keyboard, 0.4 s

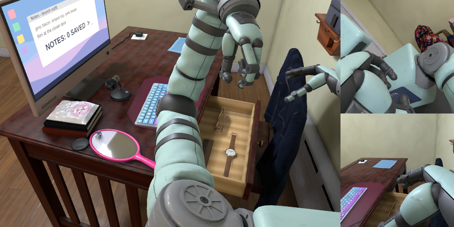R 281 326 523, -73 59 33, 35 -9 93, 81, tips 13 -10 103, 18 89 104, 3 90 105. L 98 213 337, -11 91 -40, -24 36 90, 18, tips 14 -18 90, 14 -61 92, 5 -37 63. Camera 718, 0 62 79, 100 -1 0

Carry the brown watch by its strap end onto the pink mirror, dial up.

R> a1 L> d18 f80 w33 i5 q16 l1
